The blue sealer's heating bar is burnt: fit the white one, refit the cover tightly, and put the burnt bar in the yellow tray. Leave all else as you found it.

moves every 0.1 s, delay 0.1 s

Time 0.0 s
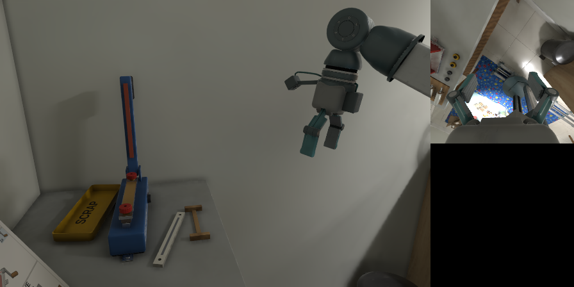C518 R552551396484599500567511573096e579506382

hold
B504500500
B514500500
B527500500
B541500500
B552500499
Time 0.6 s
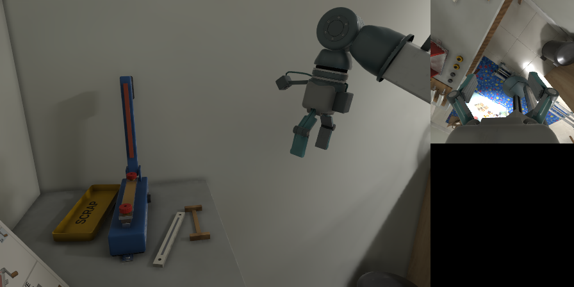C518 R545550395484599499567511573096e574506381

B560500499
B563500500
B564500500
B562500499
B557500499
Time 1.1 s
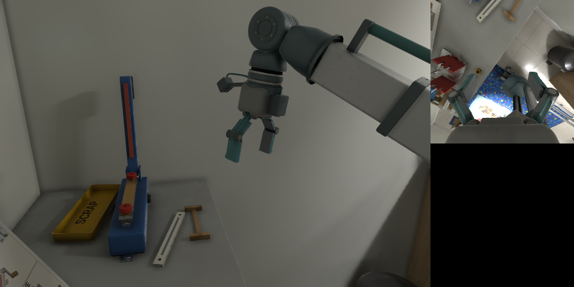C518 R514551389484599500567511573096e544506376

B548501500
B536501500
B519500500
hold
hold
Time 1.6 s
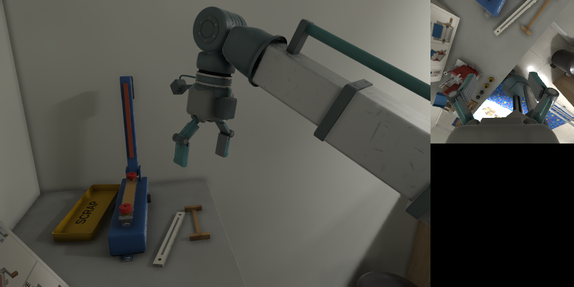C518 R494551386484599500567511573096e521506372

hold
hold
hold
hold
R494503503499508499460
R488507506498516499460
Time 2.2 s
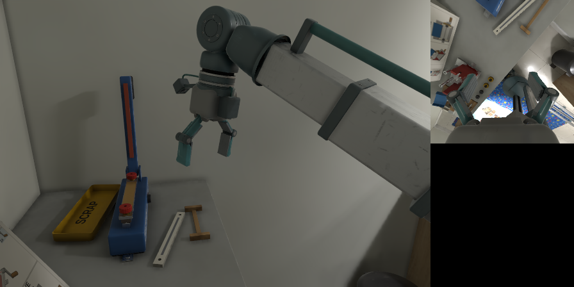C518 R495551386484599500567511573096e522506372

R481511510496525498460
R478514512495531498460
R475515513495534497467
R474516513496536497500
R474515513496536497500
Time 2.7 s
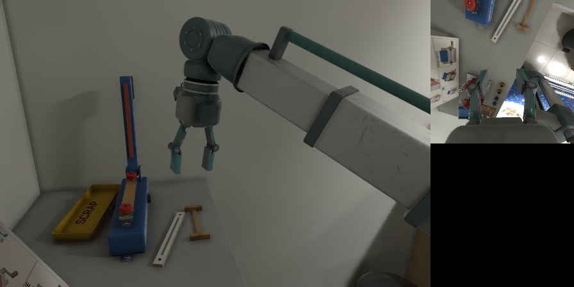C518 R488555390487599499588512545048e514509376

R474516513496536498500
R475515513496536498500
R474515513497536498500
R474515513497537497500
R474515513497537497500
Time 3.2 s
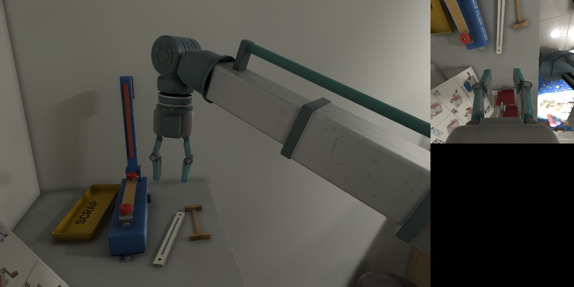C518 R477562396491600500599509493044e501514382

R474515513497536497500
R474514514498536498500
R473513514498536498500
R473514514499537498500
R473513514499536497500
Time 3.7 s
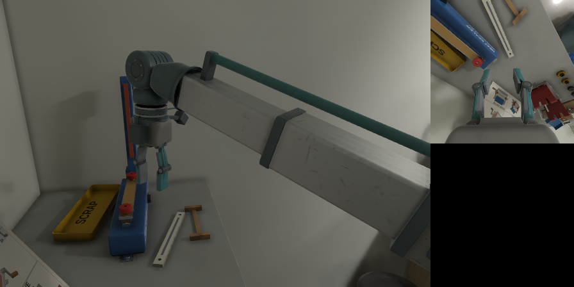C518 R466568401495600500582504443044e488519387

R473513514499536497500
R473512514499536498500
R474512514499536498500
R477510511500531498500
R482508509500524498500
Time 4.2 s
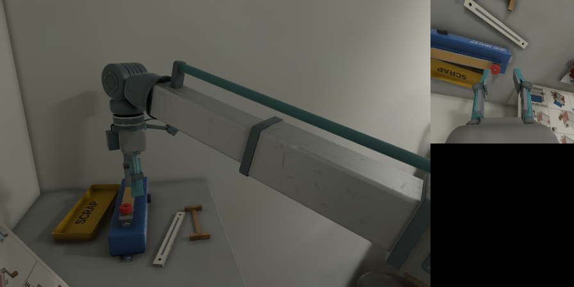C518 R454574407498600500541501409044e475523394

R489505505500514499500
R495502503500507500500
hold
hold
hold
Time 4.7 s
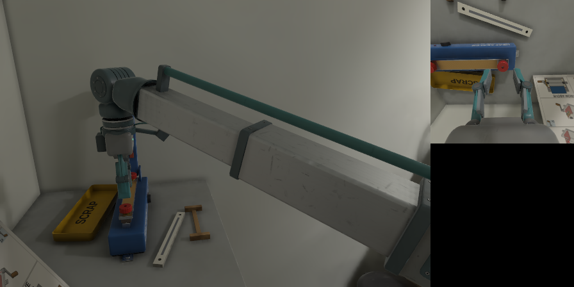C518 R449576410500600500520500402044e469525396

hold
hold
R501499500
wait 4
R499510499
R498519498
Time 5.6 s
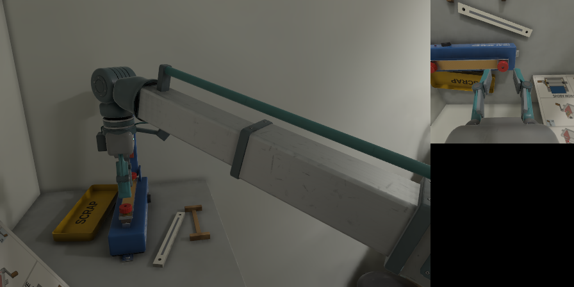C518 R450575410500600500520500402044e470524396

R497526497
R497525498
R498521499
R499517500
R500510500
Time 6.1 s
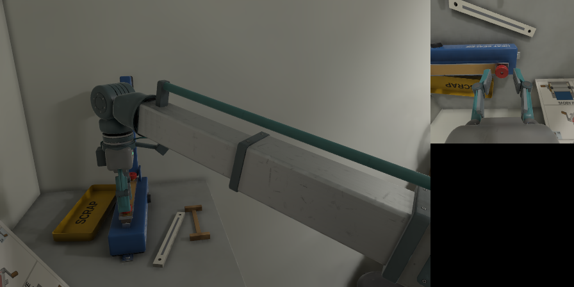C518 R449584409500600500520500402044e469532395

hold
hold
R500500500500499500471
hold
hold
hold
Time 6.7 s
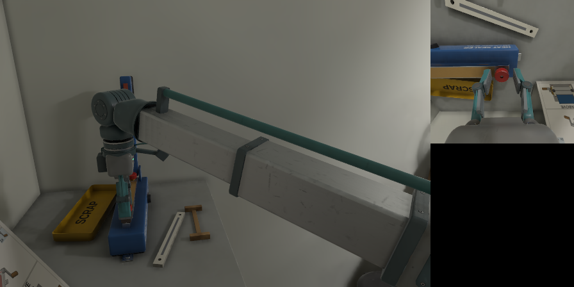C518 R449587409500600500520500402044e469535395

hold
hold
hold
hold
R500500499500498500500
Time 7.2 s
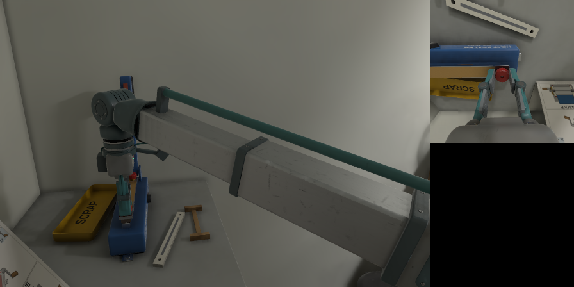C518 R449587409500600500521500402027e469535395

R500500499500488500500
R500500499500475500500
R500500499500458500500
R500500499500445500500
R500500499500437500500
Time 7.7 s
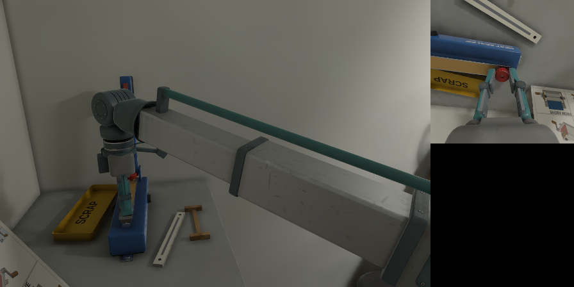C518 R449587409500600500543500410027e469535395

R500500499500434500500
R500500499500433500500
R500500499500432500500
R500500499500432500500
R500500499500433500500
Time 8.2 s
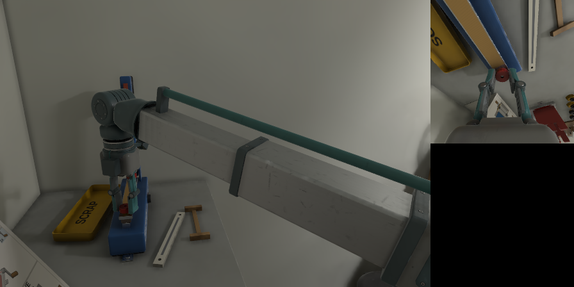C518 R449587409500600500598500482027e469535395

R500500499500433500500
R501500499500433499500
R501500499500433499500
R501500499500433499500
R501500499500433499500
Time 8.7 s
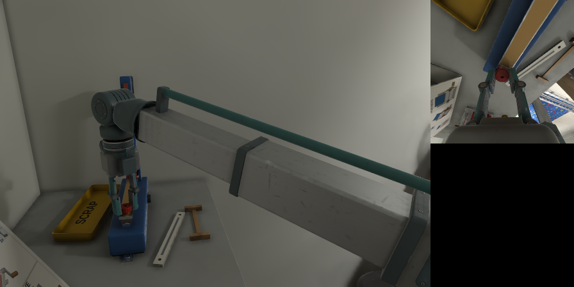C518 R448587409500600500570500571027e469535395

R501500499500432499500
R501500499500432500500
R501500499500432500500
R501500499500433500500
R501500499500433500500
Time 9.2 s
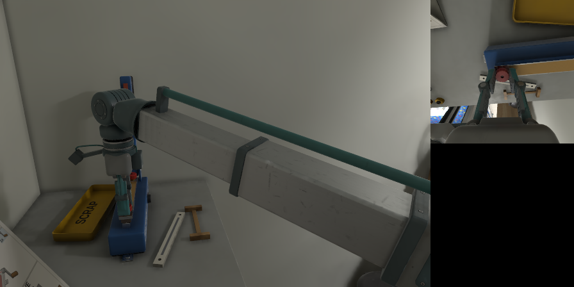C518 R448587409500600500479500598027e469534395

R501500499500433500500
R501500499500433500500
R501500499500433500500
R501500499500433500500
R501500499500433500500
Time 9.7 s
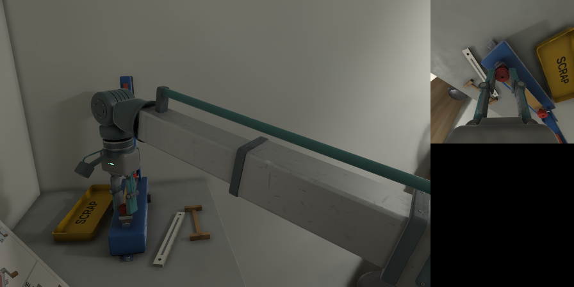C518 R449587409500600500407500538027e469534395

R501500499500434500500
R501500499500442500500
R500500499500454500500
R500500499500471500500
hold
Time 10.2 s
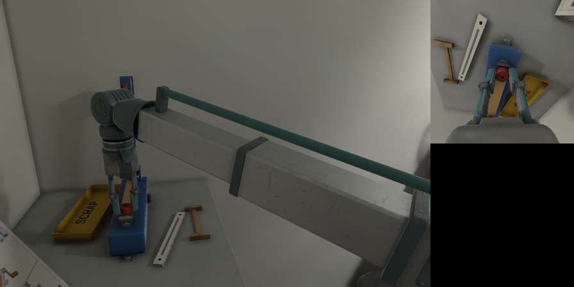C518 R449587409500600500412500452027e469534395

hold
hold
hold
R500500499500511500510
R500500499500525500508
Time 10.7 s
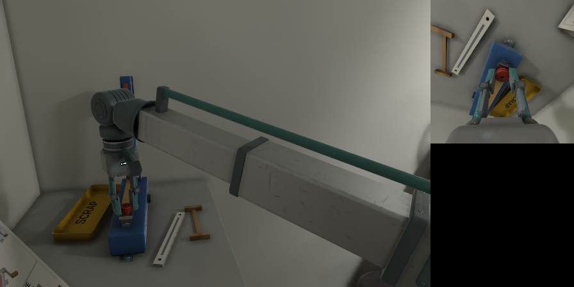C518 R449587409500600500419500442027e469534395

R500500499500542500500
R500500500500555500500
R500500501500562500500
R500500501500565500500
R500500500500566500500
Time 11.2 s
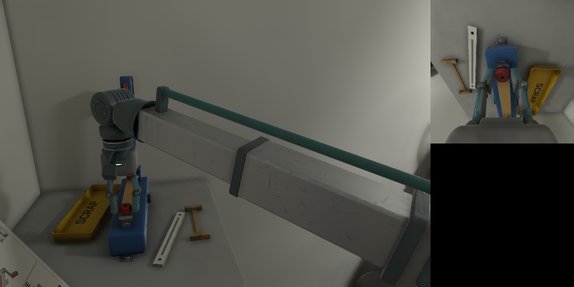C518 R449587409500600500400500497035e469534395

R500500500500566500500
R500500500500566500500
R500500500500566500500
R500500500500566500500
R500500500500566500500
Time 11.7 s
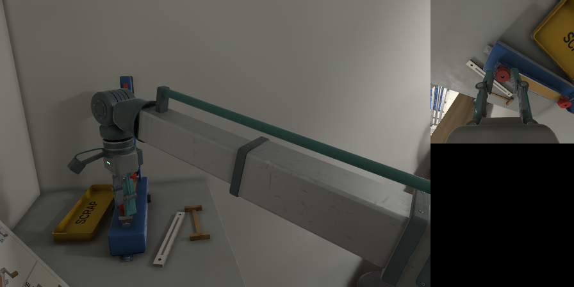C518 R449587409500600500441500581035e469534395

R500500500500566500500
R500500500500566500500
R500500500500566500500
R500500500500566500500
R500500500500566500500
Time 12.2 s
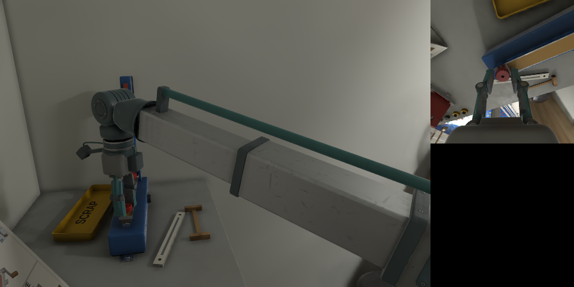C518 R449587409500600500533500594035e469534395

R500500500500566500500
R500500500500566500500
R500501500500566500500
R500501500500566500500
R500500500500566500500
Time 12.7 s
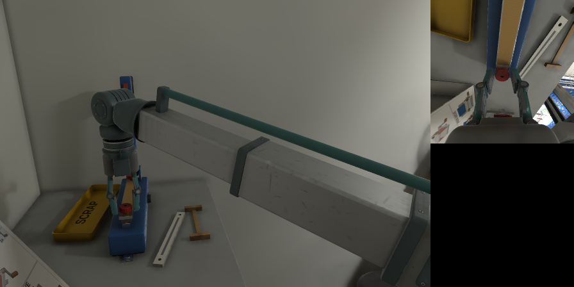C518 R449587409500600500597500526035e469534395

R500500500500566500500
R500500500500566500500
R500500500500566500500
R500500500500566500500
R500500500500566500500
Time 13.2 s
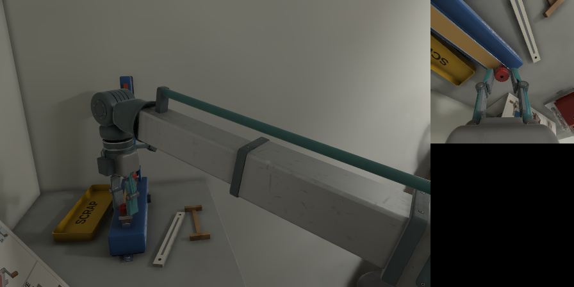C518 R449587409500600500576500435035e469535395

R500500500500564500500
R500500500500556500500
R500500500500543500480
R500500500500516500500
R500500500500489500500
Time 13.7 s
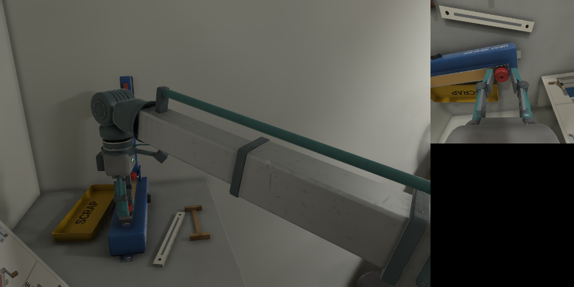C518 R449587409500600500499500400035e469535395

R500500500500463500500
R500500499500447500500
R500500499500438500500
R500500499500434500500
R500500499500433500500
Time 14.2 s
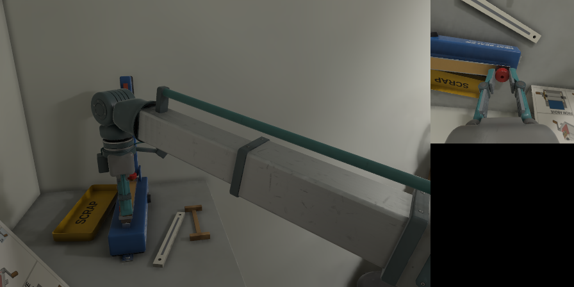C518 R449587409500600500544500410027e469535395

R500500499500433500500
R500500499500434500500
R500500499500434500500
R500500499499434500500
R500500499499433500500
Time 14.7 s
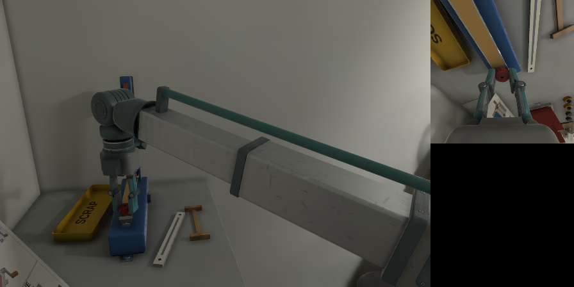C518 R449587409500600500599500485027e469534395

R501500499500433500500
R501500499500434500500
R501500499500434499500
R501500499500434499500
R501500499500434499500
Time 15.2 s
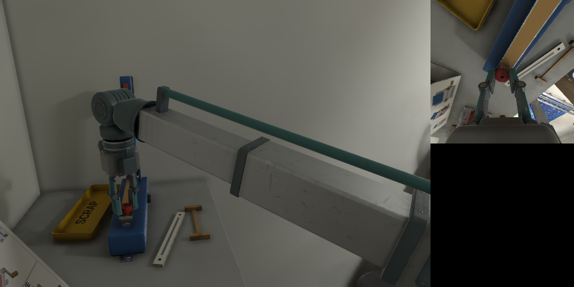C518 R448587409500600500568500574027e469534395

R501500499500434499500
R501500499500434499500
R501500499500434499500
R501500499500434499500
R501500499500434500500
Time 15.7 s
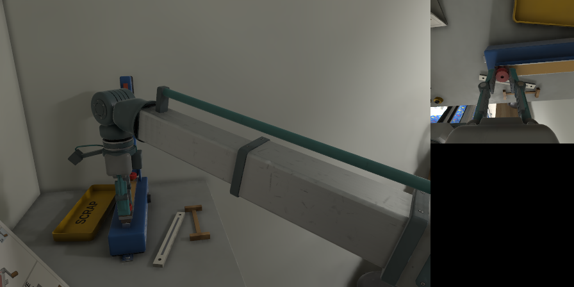C518 R448587409500600500478500598027e469534395

R501500499500434500500
R501500499500434500500
R501500500500434500500
R501500500500434500500
R501500500500434500500
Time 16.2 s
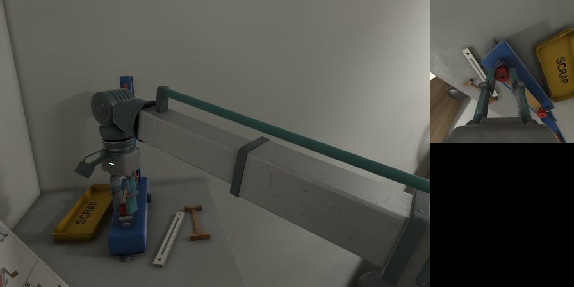C518 R449587409500600500407500537027e469534395

R501500500500435500500
R500500500500443500500
R500500500500455500500
R500500500500472500500
hold
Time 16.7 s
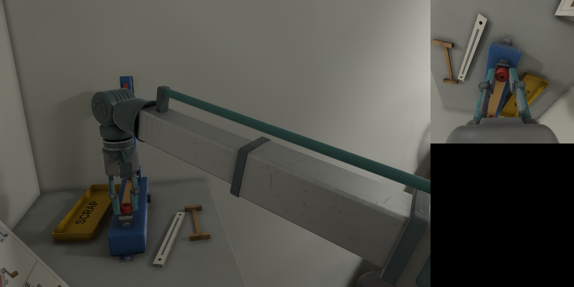C518 R449587409500600500412500452027e469534395

hold
hold
hold
R500500500500512500510
R500500500500525500508
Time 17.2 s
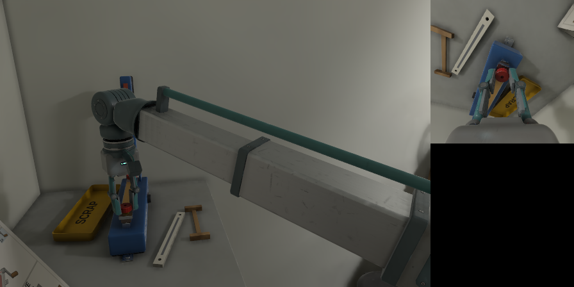C518 R449586409500600500418500442027e469534395

R500500500500542500500
R500500500500554500500
R500500500500562500500
R500500500500565500500
R500500500500566500500
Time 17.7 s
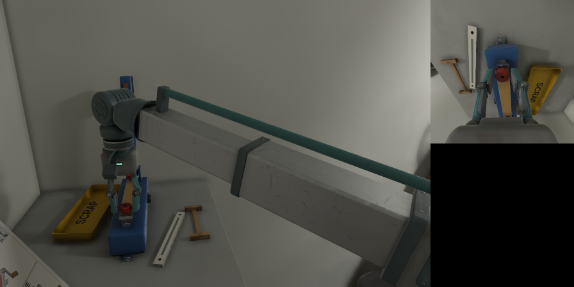C518 R449587409500600500400500497035e469534395

R500500500500566500500
R500500500500566500500
R500500500500566500500
R500500500500566500500
R500500500500566500500
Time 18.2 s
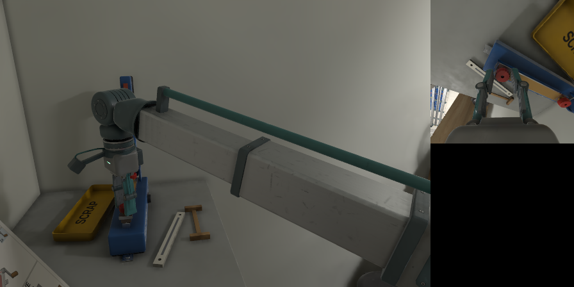C518 R449586409500600500441500581035e469534395

R500500500500566500500
R500500500500566500500
R500500500500566500500
R500500500500566500500
R500500500500566500500
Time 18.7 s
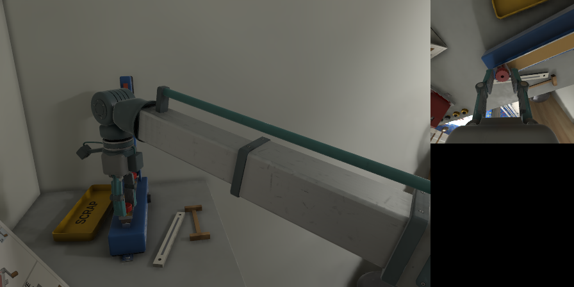C518 R449586409500600500534500594035e469534395

R500500500500566500500
R500500500500566500500
R500500500500566500500
R500500500500566500500
R500500500500565500500
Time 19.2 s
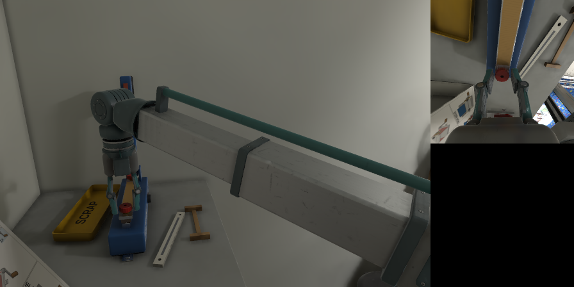C518 R449586409500600500597500525035e469534395

R500500500500565500500
R500500500500566500500
R500500500500566500500
R500500500500566500500
R500500500501566500500
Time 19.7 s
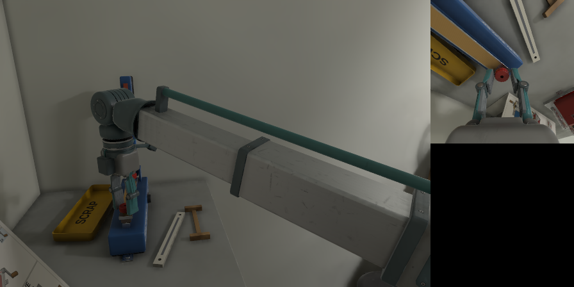C518 R449586409500600500576500435035e469534395

R500500500501564500500
R500500500500556500500
R500500500500543500480
R500500500500516500500
R500500500500489500500
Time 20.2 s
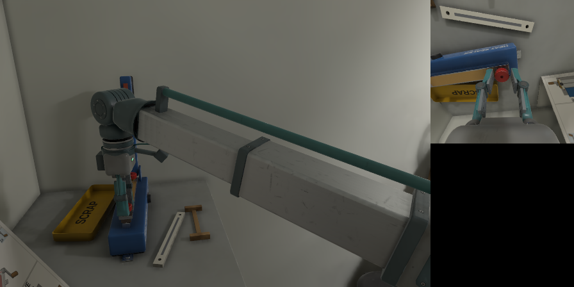C518 R449586409500600500499500400035e469534395

R500500500500463500500
R500500499500447500500
R500500499500438500500
R500500499499435500500
R500500499499434500500
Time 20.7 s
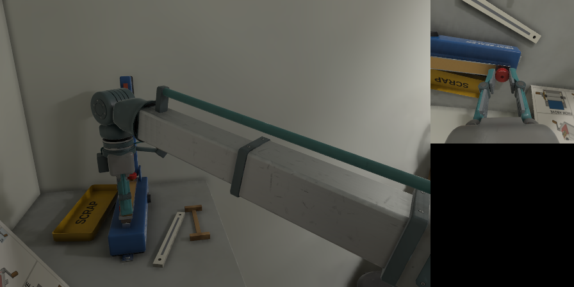C518 R449586409500600500544500410026e469534395

R500500499499434500500
R500500499499434500500
R500500499499434500500
R500500499499434500500
R500500499500434499500
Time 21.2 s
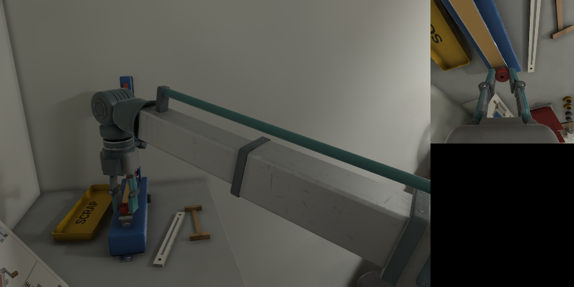C518 R449586409500600500599500486026e469534395

R501500499500434499500
R501500499500434499500
R501500499500434499500
R501500499500434499500
R501500499500434499500
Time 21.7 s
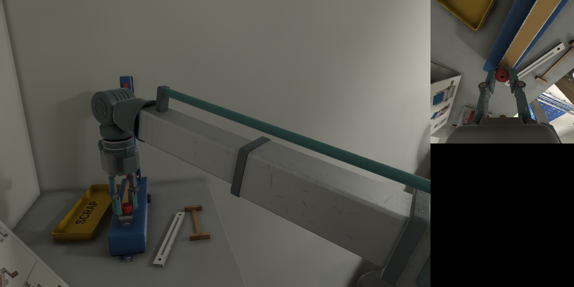C518 R448586409500600500568500573026e469534395

R501500499500434499500
R501500499500434499500
R501500499500434499500
R501500499500434500500
R501500499500434500500
